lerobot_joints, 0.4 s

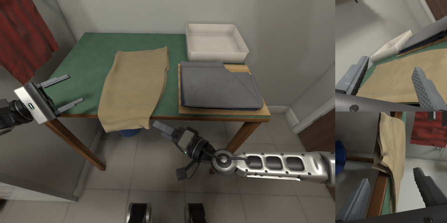R joints 38 43 -94 116 -61 -28 -1, 364 20 796, 59 79 -18, -12 30 95, 66. L joints 43 78 -80 91 26 57 -7, 445 290 899, 53 -84 9, -53 -42 -73, 66. Torso joints 355. Base. Head 0 53. Camera 114 0 1220, 61 0 -79, 0 -100 0
{"right_j1.pos": 38.3, "right_j2.pos": 43.4, "right_j3.pos": -94.0, "right_j4.pos": 115.9, "right_j5.pos": -60.9, "right_j6.pos": -28.4, "right_j7.pos": -1.4, "right_grip.pos": 60, "left_j1.pos": 43.0, "left_j2.pos": 78.2, "left_j3.pos": -80.1, "left_j4.pos": 91.2, "left_j5.pos": 26.0, "left_j6.pos": 56.9, "left_j7.pos": -7.3, "left_grip.pos": 60, "t1.pos": 354.8, "forward.pos": 0.0, "left.pos": 0.0, "turn_left.pos": 0.0, "pan.pos": 0.0, "tilt.pos": 52.6}

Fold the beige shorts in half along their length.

{"right_j1.pos": 36.4, "right_j2.pos": 42.5, "right_j3.pos": -93.0, "right_j4.pos": 113.4, "right_j5.pos": -66.7, "right_j6.pos": -28.0, "right_j7.pos": 1.5, "right_grip.pos": 63, "left_j1.pos": 38.4, "left_j2.pos": 80.6, "left_j3.pos": -79.5, "left_j4.pos": 91.6, "left_j5.pos": 24.7, "left_j6.pos": 61.5, "left_j7.pos": -25.6, "left_grip.pos": 63, "t1.pos": 354.8, "forward.pos": 0.2, "left.pos": 0.0, "turn_left.pos": 0.0, "pan.pos": 0.1, "tilt.pos": 52.5}
